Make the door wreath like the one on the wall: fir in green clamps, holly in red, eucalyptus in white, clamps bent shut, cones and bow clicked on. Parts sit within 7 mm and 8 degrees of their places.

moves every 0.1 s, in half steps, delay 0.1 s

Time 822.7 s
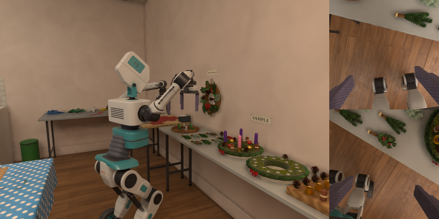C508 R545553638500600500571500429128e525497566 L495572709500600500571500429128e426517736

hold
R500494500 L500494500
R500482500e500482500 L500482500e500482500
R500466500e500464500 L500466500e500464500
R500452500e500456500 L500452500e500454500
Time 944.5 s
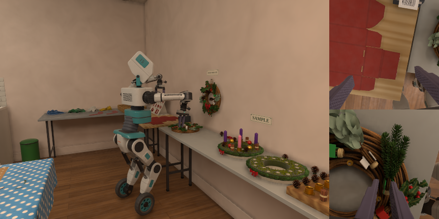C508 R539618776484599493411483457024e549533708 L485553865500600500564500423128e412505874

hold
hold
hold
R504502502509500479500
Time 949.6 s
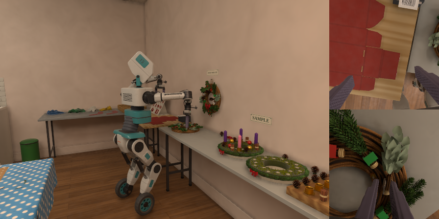C508 R555618770494599484468483407024e549531710 L485553865500600500564500423128e413505874

R500500500
hold
R502502504
R502502504520500493500
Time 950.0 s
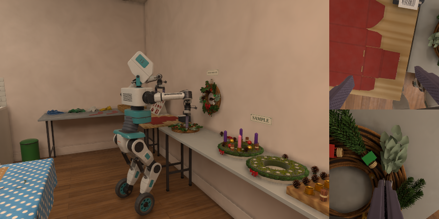C508 R555618770495599484468483407002e549531710 L485553865500600500564500423128e413505874

R504504502547500485500
R502504502563500480500
R502504500567500479500
R502506500565500480500
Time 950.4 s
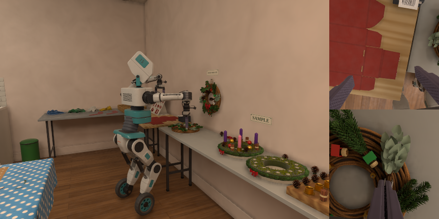C508 R555618770505599512468513406002e546532690 L484553865500600500564500423128e413505874

R502506500563500480500
R500504500543500487500
R498504500518500497500
hold
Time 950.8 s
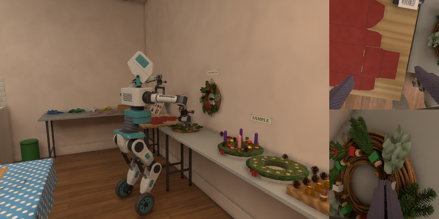C508 R555618770519583552474556421002e533537664 L485553865500600500564500423128e412505874

hold
R498502502500500502512
hold
hold
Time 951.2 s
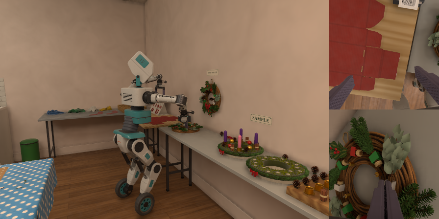C508 R555618770519583553474556422002e532537664 L485553865500600500564500423128e413505874

hold
hold
R498506496
hold
R497496490482502507500
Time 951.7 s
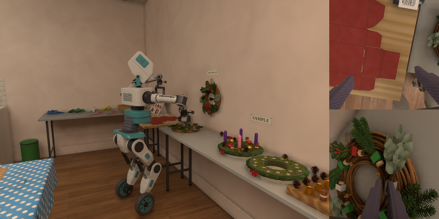C508 R555618770519582553474557422013e532537664 L485553865500600500564500423128e413505874

R495480482459502517500
R495470486443500520500e556468590 Le500498500
R498470500439498522500e565460624
R503484512447500520500
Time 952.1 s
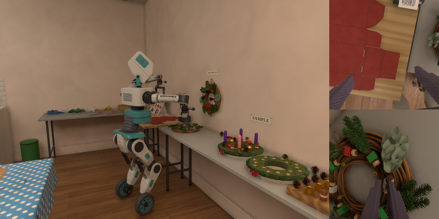C508 R555615768513592536469539413014e539534674 L485553865500600500564500423128e413505874

R503502516459500513500
R503516510476500508500
R500524502
R498524494
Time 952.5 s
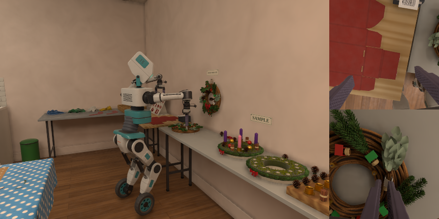C508 R555614770500600501467501406014e547530697 L485553866500600500564500423128e413505874

R497526490
R497534490500500500500
R500538496
R502540502
